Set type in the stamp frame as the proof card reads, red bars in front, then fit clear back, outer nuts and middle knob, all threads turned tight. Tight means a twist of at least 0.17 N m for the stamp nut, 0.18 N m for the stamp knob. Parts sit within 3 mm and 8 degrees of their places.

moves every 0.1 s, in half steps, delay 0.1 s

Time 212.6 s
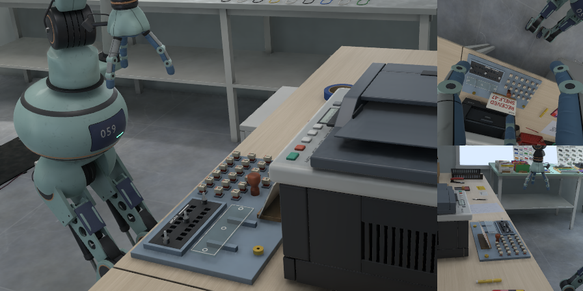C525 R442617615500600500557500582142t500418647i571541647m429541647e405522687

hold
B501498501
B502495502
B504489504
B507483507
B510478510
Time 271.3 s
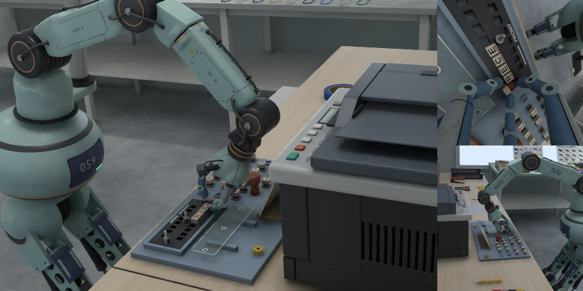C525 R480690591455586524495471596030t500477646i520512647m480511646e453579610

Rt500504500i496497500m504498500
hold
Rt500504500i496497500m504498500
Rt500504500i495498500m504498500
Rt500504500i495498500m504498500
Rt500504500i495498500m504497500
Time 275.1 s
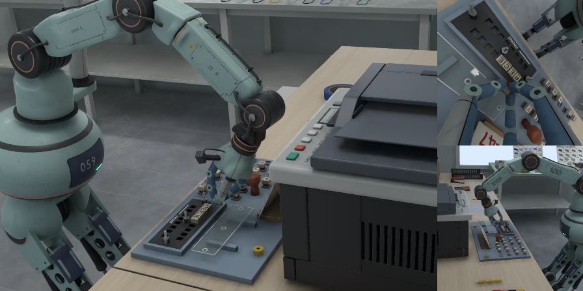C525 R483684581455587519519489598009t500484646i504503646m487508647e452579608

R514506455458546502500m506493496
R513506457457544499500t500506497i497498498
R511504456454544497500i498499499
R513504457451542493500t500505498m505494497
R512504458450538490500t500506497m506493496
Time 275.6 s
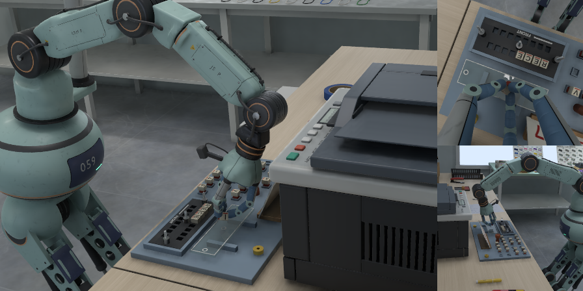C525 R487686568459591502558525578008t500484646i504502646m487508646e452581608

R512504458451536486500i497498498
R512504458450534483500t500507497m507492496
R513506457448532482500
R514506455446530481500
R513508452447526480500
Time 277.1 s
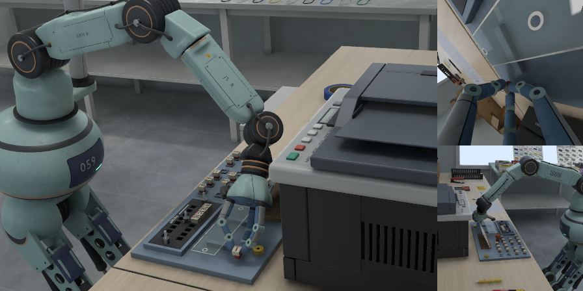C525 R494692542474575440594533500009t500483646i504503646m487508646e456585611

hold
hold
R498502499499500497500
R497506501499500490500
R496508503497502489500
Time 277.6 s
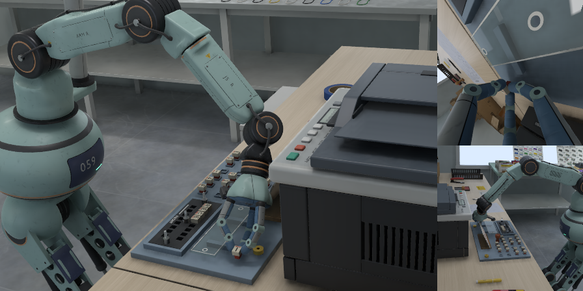C525 R494692542474576440595532500009t500483646i504502646m487508646e456585611

R496508503
R500508500
R500508500
R500508500
R500508500
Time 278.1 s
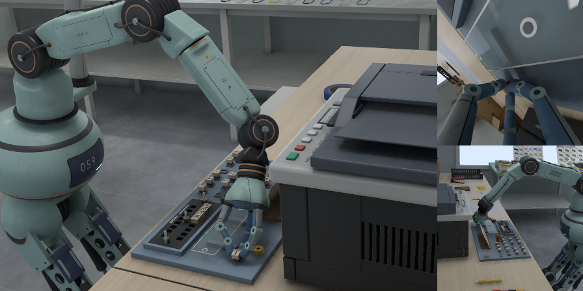C525 R494695542477576439596528499009t500483646i504502646m487508646e455585611

R500506500
R500500500t500506497i498499499m506494496
Rm506493496
hold
hold
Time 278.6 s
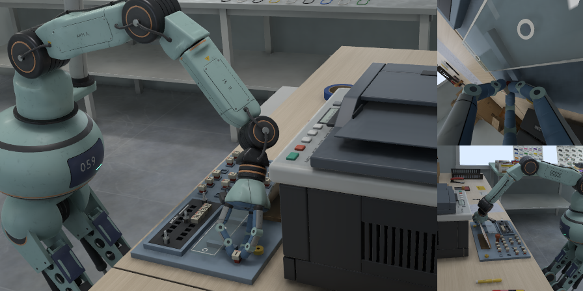C525 R494695542477576439596528499009t500483646i504502645m487508646e456585611

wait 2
Rt500505498m505495497
Rt500502499i499500500m502498499
Rt500499500i501500500m499500500
Rt500497500i503502500m497501500
Rt500495500i505503500m496502500
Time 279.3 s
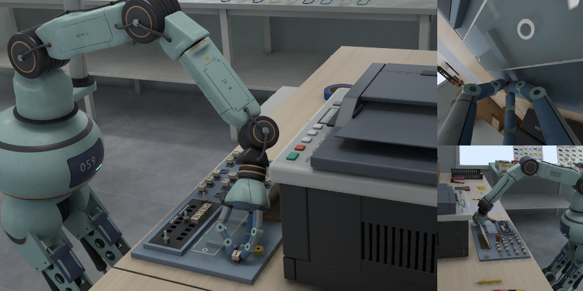C525 R494695542477576439596528499010t500483646i504502646m486508647e456585611

Rt500493500i512507501m494503500
Rt500497500i514508501m497502500
Rt500501500i515509502
Ri516509503
Ri517510504
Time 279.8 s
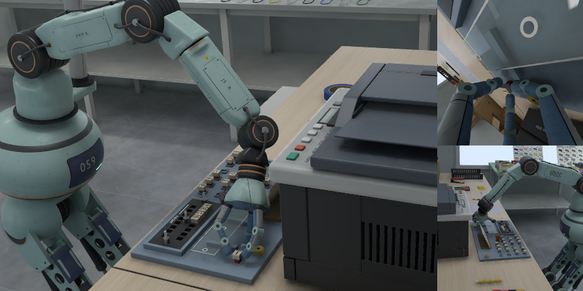C525 R494695542477576439596528499021t500477646i509505643m481511646e455585611

Ri519511505
R501506503i520511506
Ri521512507
Ri521512507
Ri522513507
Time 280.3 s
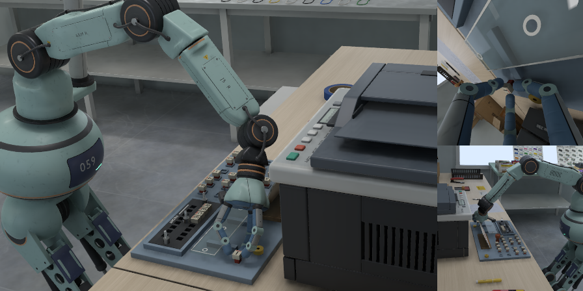C525 R493694542477576439596528499023t500479646i512507643m481511646e455584611

Ri523513506
R503506506i523513506
R504502509i524513505
R505492512i524513505
R506484515
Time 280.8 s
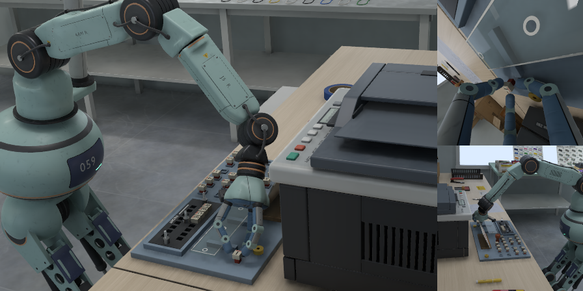C525 R494693542477576439596527499027t500479646i518511646m481511646e455584611

R506480510500500500500i519510504
R503478504i513507502
R499480497511490501500i506503501
R498486492523480504500i493496499
R495490488534472505500i484491497
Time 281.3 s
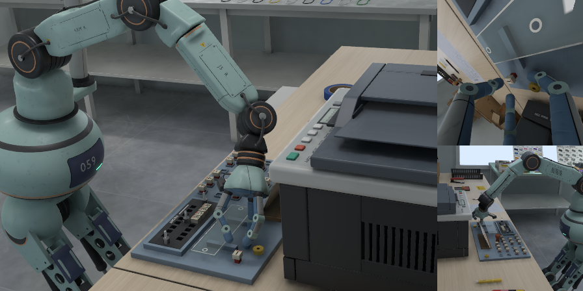C525 R494688544480579442596528505041t500479646i536521650m481511646e454578612

R494494485541466505500i484491496
R494496485545464502500
R493496484547464499500
R493498484547466494500
R494500485548468492500
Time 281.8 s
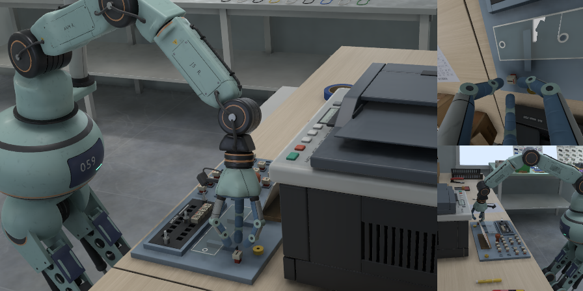C525 R493687541492596472587520544028t500479646i520511646m481511646e446574604

R496504486542472491500i499500500
R497504489533478491500
R497508494522488494500
R497510496
R498508499503498499500
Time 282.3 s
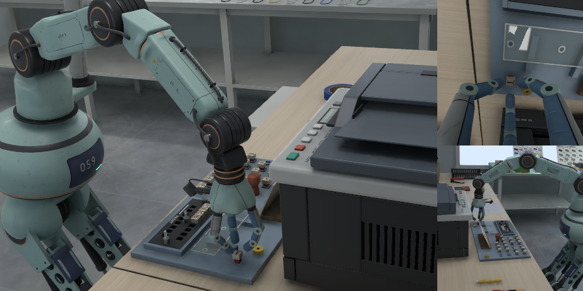C525 R493688539501600500578499563027t500479646i519511646m481511646e441581594

hold
hold
R500500500
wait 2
R500490500498506499500
R500482500499516497500
R499484502498540495500
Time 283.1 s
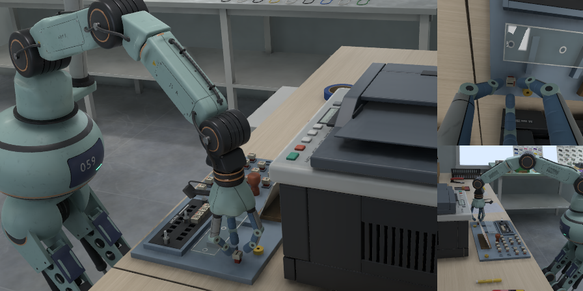C525 R493688539501600500578499562027t500479646i519511646m481511646e440581593

R499492502498566495500
R499498502500586491500
R499502502501598489500
R499502502504602489500
R498504503505604487500
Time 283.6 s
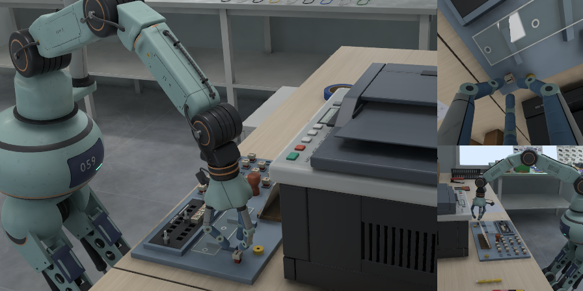C525 R493686539508600497600493502027t500479646i519511646m481511646e439576594

R499502502508604486500
R499502502509604484500
R499504502512604484500
R497504501513598485500
R498504499512582486500
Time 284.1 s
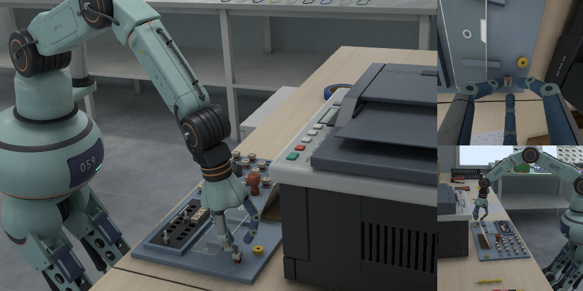C525 R493687539516598493556485418027t500479646i519511646m481511646e437572595

R500504500509562489500
R499508502504536493500
R499510502502514497500
hold
hold
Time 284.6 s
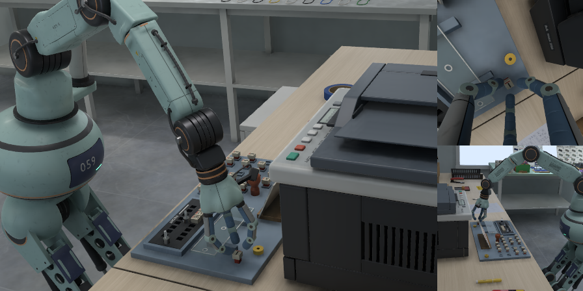C525 R492688539521597491509489401027t500479646i519511646m481511646e436571595

R502500501500500500500
hold
hold
hold
R498510499499500502500
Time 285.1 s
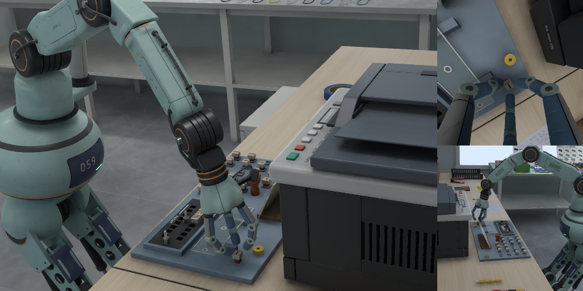C525 R492689539521597491509489401027t500479646i519511646m481511646e436571595

R498520499
R498522499499500502500
R499516497
hold
R500502500
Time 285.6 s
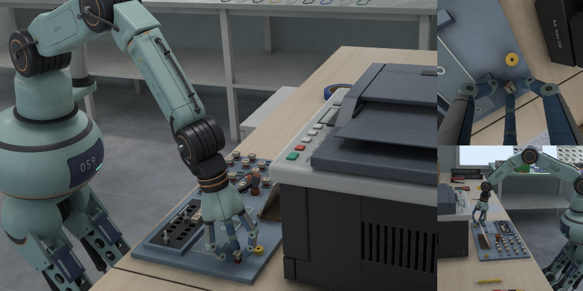C525 R492693539520598491509489401027t500479646i519511646m481511646e437573594

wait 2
Rt500504500i496498500m504497500
hold
Rt500504500i496498500m504497500
Rt500504500i496497500m504498500
Rt500499500i496497500m500500499
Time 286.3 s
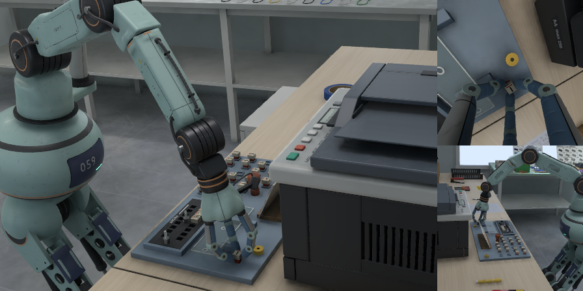C525 R492693539520598491509489401020t500482647i515509646m484509647e437574594

Rt500501500i500499500m502499499
Rt500504498i496498497m506496497
Rt500507498i495498497m507495497
hold
Rt500505498
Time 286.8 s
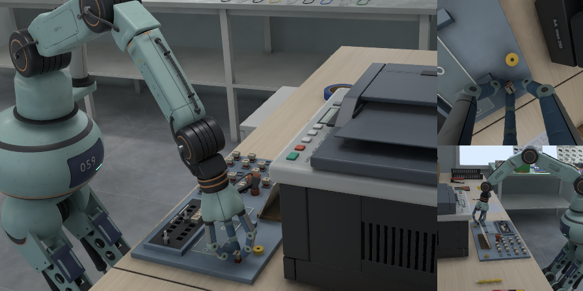C525 R492693539520598491509489401017t500483647i513508646m485509646e437574594

Ri496497498
hold
hold
R500486500
R497472505500496500500
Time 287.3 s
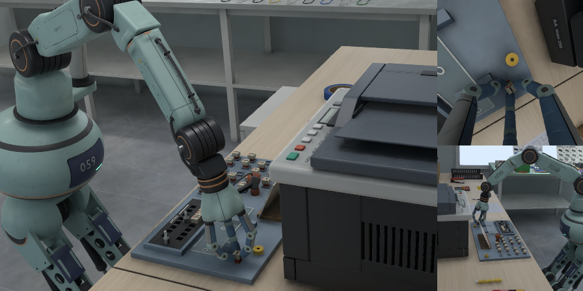C525 R492693539520598491509489401017t500483647i513508646m485509647e437574594

R481468526500476500500
R465474547500452500500
R456482558500426500500
R450492564501406503500t500506497i494497497m507495497
R451498562501400503500t500507497m508494496
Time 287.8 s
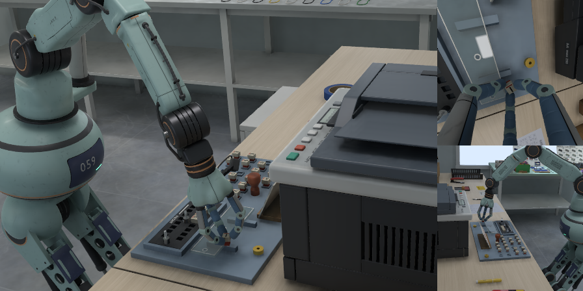C525 R486686548522597497542488410017t500483647i513508646m485509647e433563597

R454500561502400501500i493496497
R452500565502400501500
R452500565502404501500t500507497
R459504557502422501500i494496497
R468510544502444501500
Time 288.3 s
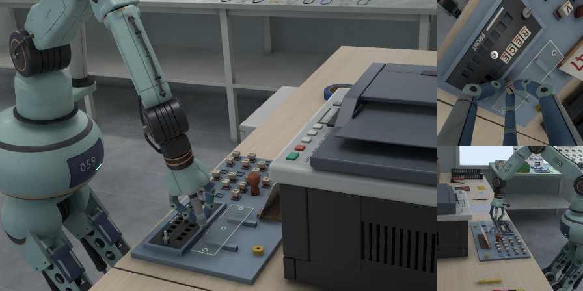C525 R472686566515598515597488480017t500483647i513508646m485509647e429557600

R481514526500470500500
R492514509t500506497i495497497m507494496
R499508502t500505498i497498498m505495497
R500504500501500503500
hold
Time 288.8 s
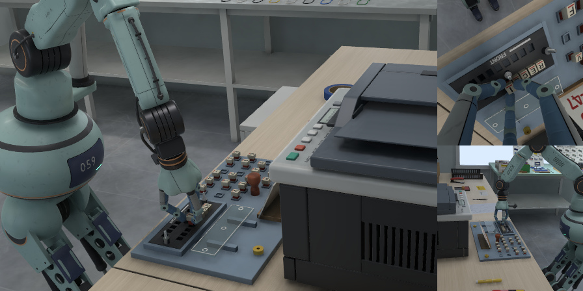C525 R467689572511598518599488506017t500483646i513508646m485509647e430556601

hold
hold
R501500498499500502500
R501500498497498505500
R500502500495498504500
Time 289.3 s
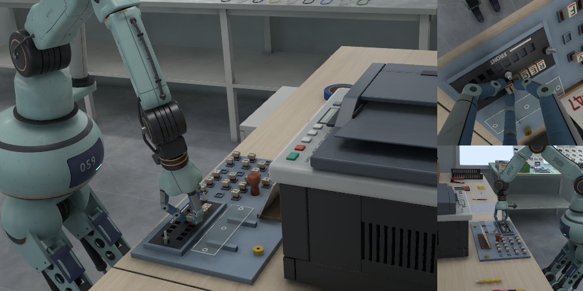C525 R467689572509598518599490507017t500483647i513508646m485508647e430557601

hold
R499504502499500502500
R499508502
R502508501
hold
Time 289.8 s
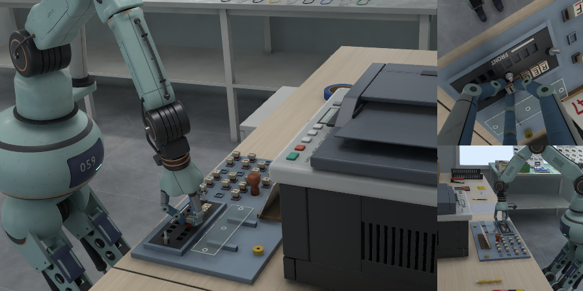C525 R467690572507598516599492507017t500483647i513508646m485509647e431557601

hold
hold
Rt500503499i498499500m503497499
Rt500499500i499500500m501500500
Rt500498500i502501500m498501500
Rt500497500m498501500
